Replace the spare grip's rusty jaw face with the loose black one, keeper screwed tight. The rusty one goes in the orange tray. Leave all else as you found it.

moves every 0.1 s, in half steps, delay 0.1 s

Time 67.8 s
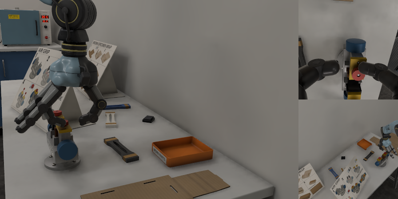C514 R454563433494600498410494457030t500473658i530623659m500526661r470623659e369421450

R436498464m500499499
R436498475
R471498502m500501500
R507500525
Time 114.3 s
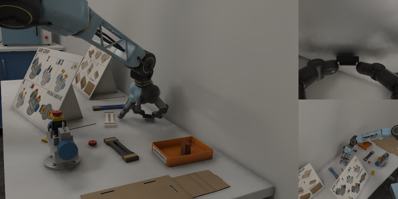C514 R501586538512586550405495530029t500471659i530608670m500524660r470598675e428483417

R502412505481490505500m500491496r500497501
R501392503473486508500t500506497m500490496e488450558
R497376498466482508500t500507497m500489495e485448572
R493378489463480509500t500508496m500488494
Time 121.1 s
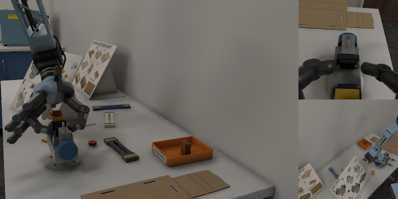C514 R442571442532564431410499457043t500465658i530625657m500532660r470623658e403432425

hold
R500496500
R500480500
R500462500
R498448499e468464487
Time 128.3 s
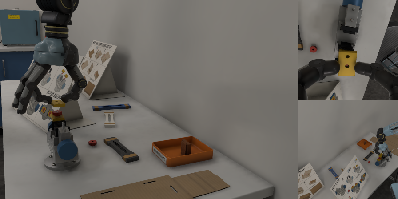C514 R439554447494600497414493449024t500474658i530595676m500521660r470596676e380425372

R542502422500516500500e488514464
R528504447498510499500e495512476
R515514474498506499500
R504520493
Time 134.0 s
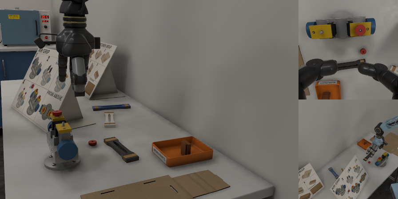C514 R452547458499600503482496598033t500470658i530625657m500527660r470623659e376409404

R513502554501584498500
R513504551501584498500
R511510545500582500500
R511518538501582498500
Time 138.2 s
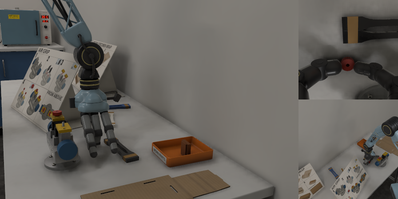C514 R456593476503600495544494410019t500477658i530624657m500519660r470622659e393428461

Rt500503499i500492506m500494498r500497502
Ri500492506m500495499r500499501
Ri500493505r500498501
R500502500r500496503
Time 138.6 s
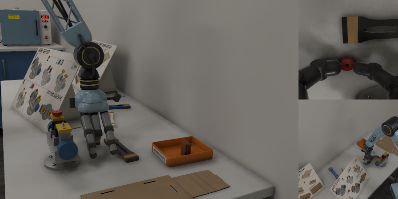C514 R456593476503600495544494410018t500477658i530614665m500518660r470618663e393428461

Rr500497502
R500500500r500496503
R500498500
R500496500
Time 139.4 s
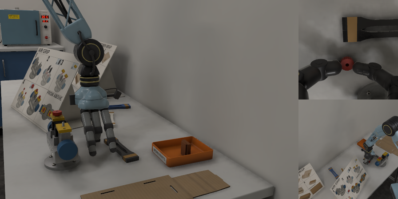C514 R456588476503600495544494410017t500477658i530610669m500518660r470610668e390424460

R499406497499500502500t500506498i500496502m500491496r500495503
R500386496499504502500t500506497i500495503m500490495r500494504e443442470
R498382492499510502500t500507497i500493504m500489495r500492504
R492396473499530502500
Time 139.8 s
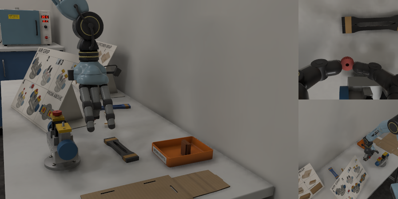C514 R456565475503600494540494409017t500477658i530603673m500518660r470603672e378413455

R487416454499552502500i500494503r500495502
R483446433497576501500i500495502r500495502
R479470415497594501500
R476488408497602501500
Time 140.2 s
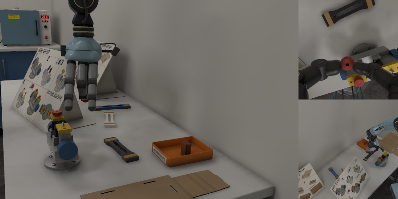C514 R452553461499600493489493401017t500477658i530596676m500518661r470596675e369406453

R477496407497602501500
R476502408496600502500
R478502414498594503500
R482502430498576503500
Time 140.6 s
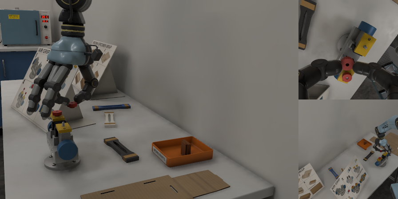C514 R447552442494600495424492435017t500477658i530595676m500518661r470596675e368405451

R487504449497554501500
R493514475497528501500
R498520492
R500514500
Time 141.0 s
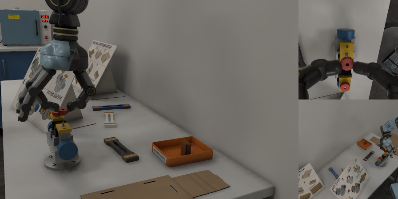C514 R445555435492600496410491457017t500477658i530595676m500518661r470596675e370406452

R500504500
hold
hold
hold
hold
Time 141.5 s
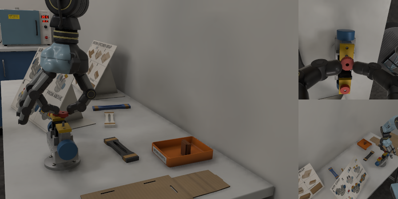C514 R445555435492600496410491456017t500477658i530595676m500518661r470596675e370406452

R499506502
R497512501499500497500
R497512501
R498508499
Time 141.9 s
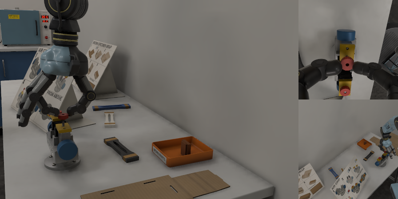C514 R445557435493600496410492456017t500477658i530595676m500518661r470596675e370406452

R500508500
R500508500
R500508500
R500508500
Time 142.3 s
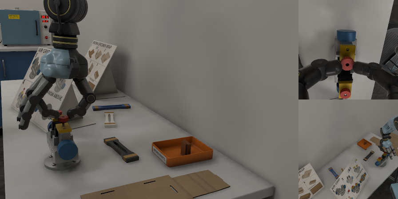C514 R445559435493600495410492456017t500477658i530595676m500518661r470596675e371407452

hold
hold
hold
R500502500t500510495i500502499m500483490r500501500
R500504500t500513493m500478486
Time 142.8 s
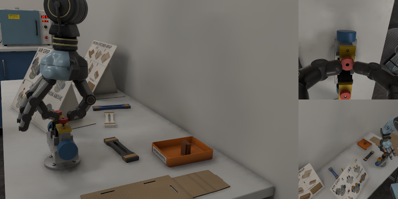C514 R445560435493600495410492456017t500477658i530595676m500518661r470596675e372407453

R500506500i500501500r500500501
R500506500t500514493i500499501m500477486r500499501
Rr500498501
R500504500500504500500i500498501
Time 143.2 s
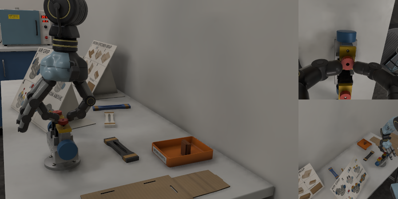C514 R445560435493600496410492456017t500478658i530596676m500518661r470596676e372408453

R500504500500528500500
R500504500500554500500
R500504500499564502500
R500504500499562502500e507514536
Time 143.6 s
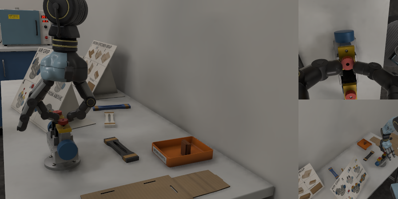C514 R445560435492600498402492481017t500478658i530595676m500518661r470595677e373409455

R500504500500540500500
hold
hold
R500504500499500502500t500510495m500481489
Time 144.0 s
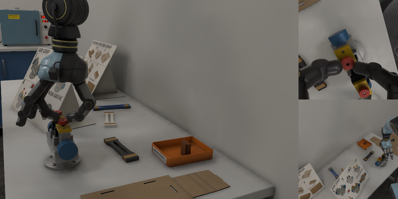C514 R445560435492600500400492504017t500478658i530595676m500518661r470595677e373410459

Rt500503499m500493497
Rt500499500m500500501
Rm500501500
Rt500499500
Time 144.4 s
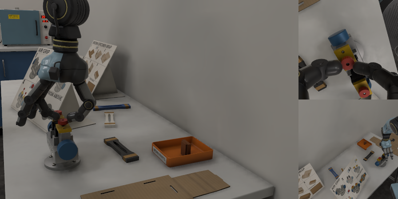C514 R445560435492600499400492504017t500477658i530595676m500518661r470595677e373410459

Rt500498500m500502500
Rt500496500m500504500
Rt500493500i500510495m500509500r500510495
R500500500t500496500i500517491m500507500r500517491
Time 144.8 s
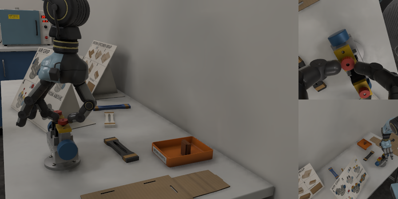C514 R445561436491600499400491504025t500474658i530597675m500523661r470597676e373410459

Rt500499500i500522486m500503500r500519489
Rr500515489
Ri500512490r500511491
R500498500500496500500i500508494r500509492
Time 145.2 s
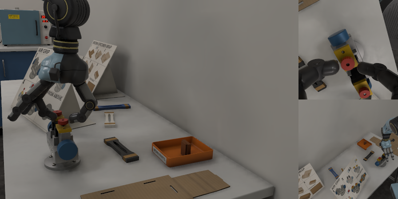C514 R445561436491600499400491504030t500472658i530619662m500526661r470617663e373410459

R501496498502472497500r500507495
R501492498503446495500i500503498r500504497
R499494497502436497500
R499498497501440498500
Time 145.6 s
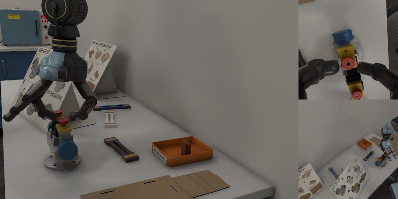C514 R445560435494600498404494472030t500473658i530625657m500526661r470624657e372408455

R500500500500462500500
hold
hold
hold
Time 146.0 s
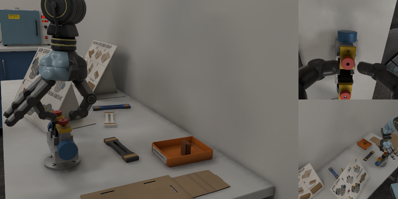C514 R445560435495600497410494456030t500473658i530624658m500526661r470624657e371407453

R510508478
R522514464
R544512483
R551504515
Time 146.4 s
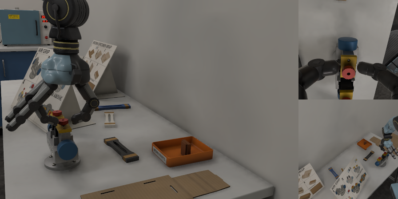C514 R450562431494600497410494456030t500473658i530624658m500526661r470624657e376410452

R520500521
R479502509
R460500510
R460500526m500503501
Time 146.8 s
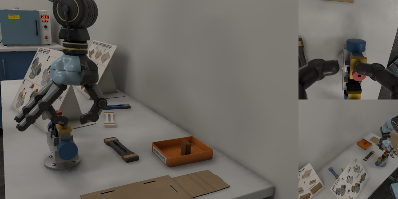C514 R451561433495600497410494456026t500473658i530624658m500522658r470624657e376410453

R474504543m500504502
R490504550
R510502543m500496500
R518502533m500494499
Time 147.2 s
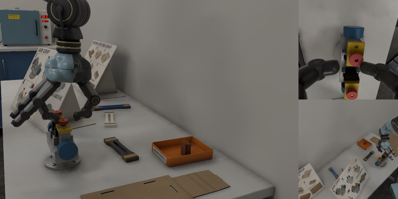C514 R448562441494600497410494456034t500473658i530624658m500530662r470624657e373409457

R488502514m500493498
R447502488
R426498468m500499500
R437498462m500501500
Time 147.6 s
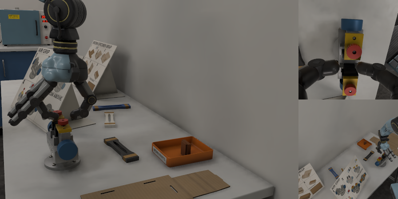C514 R440562440495600497410494456028t500473658i530624658m500524660r470624657e369406456

R483500477
R526500491
R543500490
R540500474
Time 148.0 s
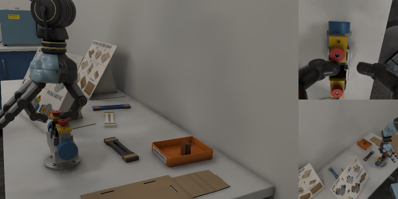C514 R441562438495600497411494456028t500473658i530624658m500525660r470624657e370406455

R525502456
R507502451
R486502455
R479502465t500503499
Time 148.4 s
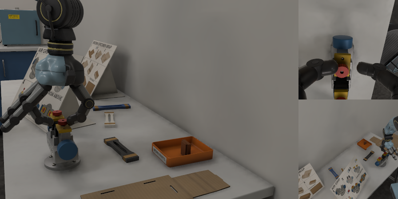C514 R443562429495600497410494456031t500470659i530624658m500525660r470624657e372407451

R509500489t500504499
R548500516
R570502535t500501500
R561502539
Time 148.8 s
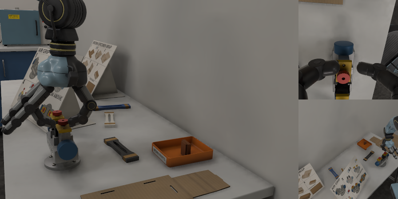C514 R451562430494600497410494457028t500473658i530624658m500525660r470624657e377410453

R519500527
R478500511
R459498511
R458500525m500504502
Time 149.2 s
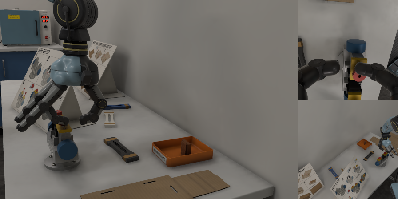C514 R451562433495600497410494456025t500473658i530624658m500522658r470624657e376410454

R474504543
R491502552t500499500m500500502
R512502544
R518504533m500495500
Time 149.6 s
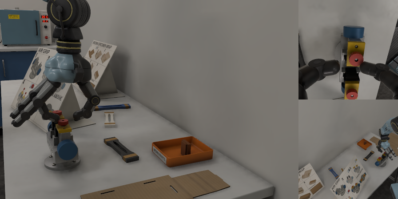C514 R448562442494600497410494456033t500473658i530624658m500530662r470624657e373410458

R487502511m500494499
R445500487m500495498
R426496468m500499499
R438498463m500500499
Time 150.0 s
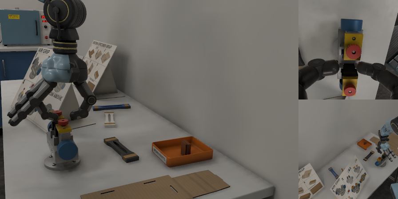C514 R440562440495600497410494456028t500472658i530624658m500524660r470624657e369406456

R483502477
R526500491
R543500490
R540502474
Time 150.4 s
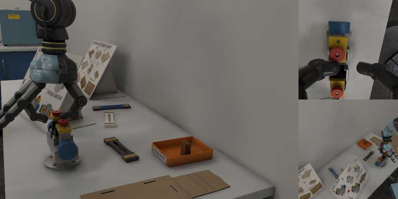C514 R441562438495600497411494456028t500473658i530624658m500525660r470624657e370407455

R525502456
R507502451
R484500454t500502499
R479500465t500503499
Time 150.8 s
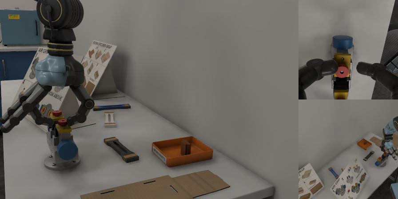C514 R443562429495600497410494456031t500470659i530624658m500525660r470624657e372407452

R509502489t500504499
R549502514t500504499
R571502533t500502500
R560500541t500499500
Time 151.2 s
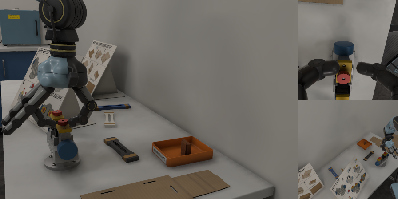C514 R451562430494600497410494457027t500474658i530624658m500525660r470624657e377411453

R517498526t500499500
R478500511
R460500510
R460500526m500504502
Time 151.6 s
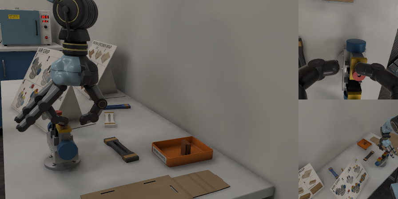C514 R451562433495600497410494456025t500473658i530624658m500521658r470624657e376411455

R471504543m500505503
R487504555m500501502
R512504544
R519502531m500496499e507508508
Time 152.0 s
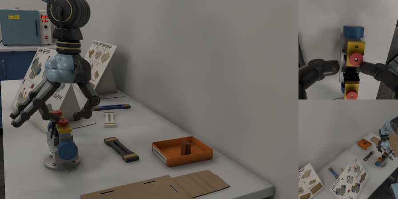C514 R448562442494600497410494456033t500473658i530624658m500530662r470624657e374410458

R487500511m500495499
R445500487m500496499
R427498466
R438498463m500500499
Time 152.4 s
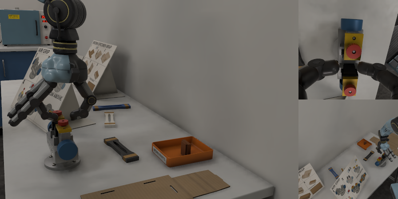C514 R440562440495600497410494456029t500472658i530624658m500525661r470624657e369406456

R483500477
R526500491
R543502490
R540502474
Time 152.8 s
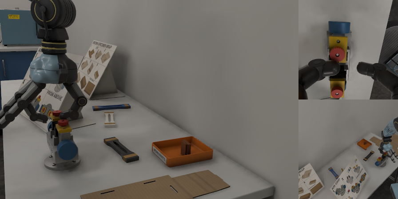C514 R441562438495600497411494456028t500473657i530624658m500525660r470624657e370407455

R525502456t500499501
R507502451
R484502454t500502500
R477502464
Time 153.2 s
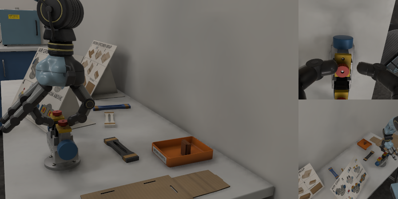C514 R444562429495600497410494456033t500469659i530624658m500525660r470624657e373407451

R505502496t500505499
R536500530t500504499
R527494545t500501499
R500486541
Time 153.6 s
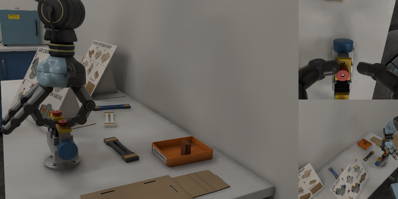C514 R447562432494600497410494456028t500474658i530624658m500525660r470624657e374409453

R489486524t500499500
hold
hold
hold
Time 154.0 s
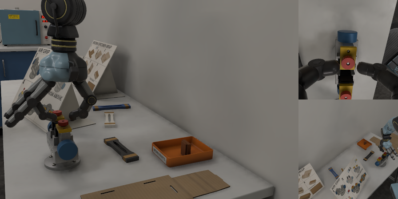C514 R446560435494600497410494457029t500473658i530624658m500525660r470624657e372408454

R508508477
R524516461
R543512481
R549504514
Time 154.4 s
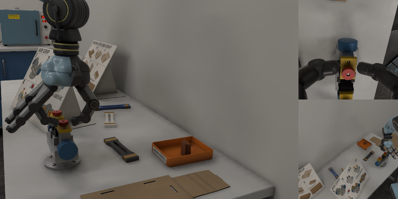C514 R450563430494600497410494457029t500473658i530624658m500525660r470624657e377411453

R518500522
R479500509
R460498510
R461500524m500502502
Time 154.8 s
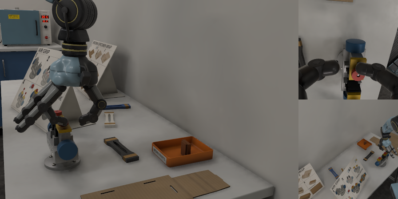C514 R450562433495600497410494456027t500473658i530624658m500524659r470624657e376410454

R475504541m500502502
R493502544
R512502539
R518502533m500495499
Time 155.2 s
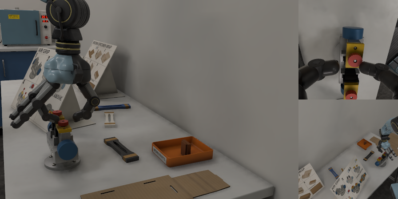C514 R448562441494600497410494456034t500473658i530624658m500530662r470624657e374410458

R489502515
R450500490m500493498
R430498470m500498499
R438498463m500501500
